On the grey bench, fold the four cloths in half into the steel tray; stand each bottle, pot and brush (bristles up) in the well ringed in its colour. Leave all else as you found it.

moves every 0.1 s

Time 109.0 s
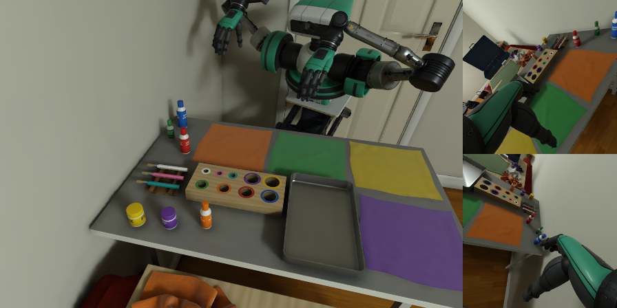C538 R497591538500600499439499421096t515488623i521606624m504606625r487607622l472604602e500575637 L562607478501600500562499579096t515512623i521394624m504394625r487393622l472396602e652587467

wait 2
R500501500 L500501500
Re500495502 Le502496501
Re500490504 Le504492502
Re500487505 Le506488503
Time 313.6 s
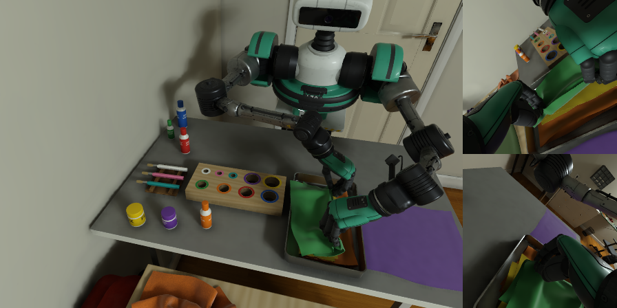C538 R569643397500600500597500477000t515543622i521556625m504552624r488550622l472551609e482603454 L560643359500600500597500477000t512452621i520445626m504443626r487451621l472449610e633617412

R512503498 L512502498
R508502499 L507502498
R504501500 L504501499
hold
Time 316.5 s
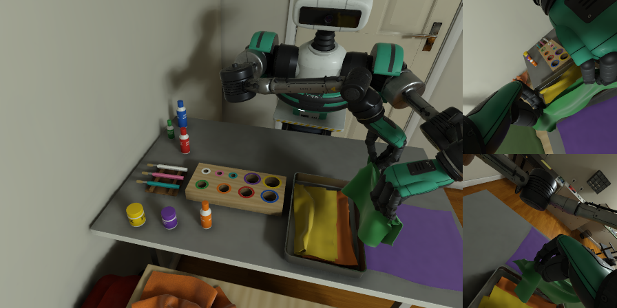C538 R589614393499600500597501477000t515543622i521556625m504552624r488550622l472551609e502587446 L579614355500600500597500477000t512452621i520445626m504443626r487451621l472449610e638603410

R510505498 L510504498
R505502499 L506502499
hold
hold
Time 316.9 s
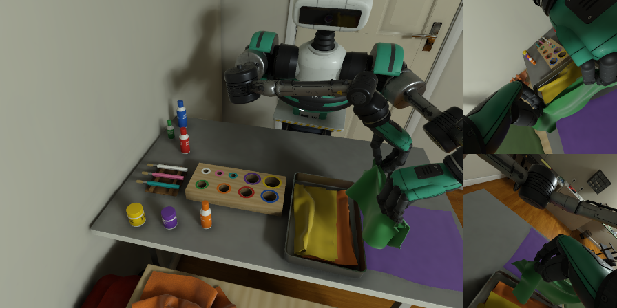C538 R592615392499600500597501477000t515543622i521556625m504552624r488550622l472551609e504588445 L582616354500600500597500477000t512452621i520445626m504443626r487451621l472449610e640603410

hold
hold
hold
hold
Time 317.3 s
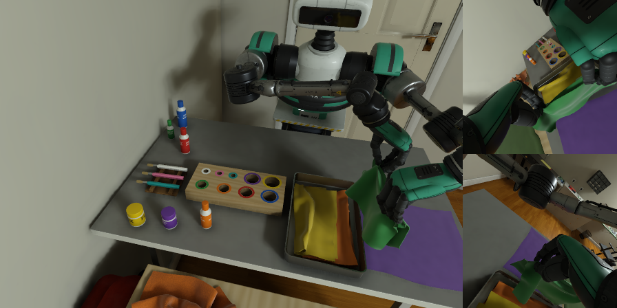C538 R591615392500600500597500477000t515543622i521556625m504552624r488550622l472551609e504588445 L582616354500600500597500477000t512452621i520445626m504443626r487451621l472449610e640603410

hold
hold
hold
hold
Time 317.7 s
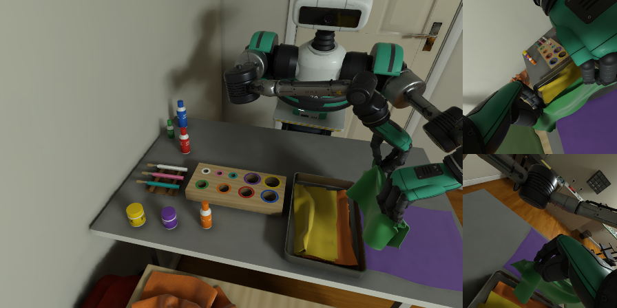C538 R591615392500600500597500477000t515543622i521556625m504552624r488550622l472551609e504588445 L582616354500600500597500477000t512452621i520445626m504443626r487451621l472449610e640603410

hold
hold
hold
hold
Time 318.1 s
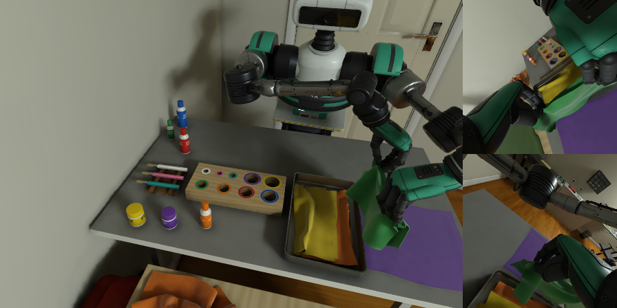C538 R591615392500600500597500477000t515543622i521556625m504552624r488550622l472551609e504588445 L582616354500600500597500477000t512452621i520445626m504443626r487451621l472449610e640603410

hold
hold
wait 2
R500502501 L500502500
R500506501 L500505501
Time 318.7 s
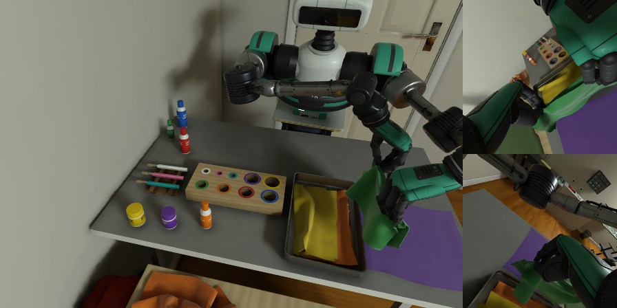C538 R591615392500600500597500477000t515543622i521556625m504552624r488550622l472551609e504588445 L582616354500600500597500477000t512452621i520445626m504443626r487451621l472449610e640603410

R500510501 L500509501
R499512501 L499512501
R496514501e494505501 L497515501
R494516502e491506502 L494517501
